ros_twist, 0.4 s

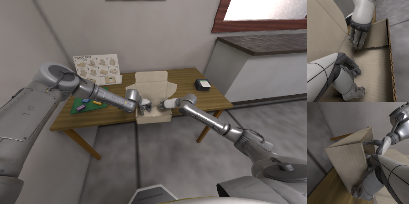R 672 -225 840, 66 -6 -75, 9 100 0, 42, tips 15 27 134, 25 89 135, 6 81 135, -11 71 132. L 655 -57 821, -6 8 -99, -56 82 10, 40, tips 14 -23 134, 25 -79 135, 7 -79 135, -12 -79 131. Base. Head -11 44. Camera 132 -16 1445, 70 -13 -70, -19 -98 0

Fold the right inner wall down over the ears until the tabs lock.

right_twist: {linear: {x: 0.000, y: -0.009, z: 0.000}, angular: {x: -0.01, y: -0.07, z: 0.01}}
right_gripper: {position: 0.037}
right_thumb: {thumb_x: 0.001, thumb_y: 0.008, thumb_z: 0.000}
right_index: {index_x: 0.000, index_y: 0.000, index_z: 0.000}
right_middle: {middle_x: 0.000, middle_y: 0.000, middle_z: 0.000}
right_ring: {ring_x: -0.001, ring_y: 0.008, ring_z: 0.001}
left_twist: {linear: {x: 0.000, y: 0.000, z: 0.000}, angular: {x: 0.00, y: 0.00, z: 0.00}}
left_gripper: {position: 0.043}
left_thumb: {thumb_x: 0.000, thumb_y: 0.000, thumb_z: 0.000}
left_index: {index_x: 0.000, index_y: 0.000, index_z: 0.000}
left_middle: {middle_x: 0.000, middle_y: 0.000, middle_z: 0.000}
left_ring: {ring_x: 0.000, ring_y: 0.000, ring_z: 0.000}
cmd_vel: {linear: {x: 0.000, y: 0.000}, angular: {z: 0.000}}
head: {pan: 0.00, tilt: 0.00}
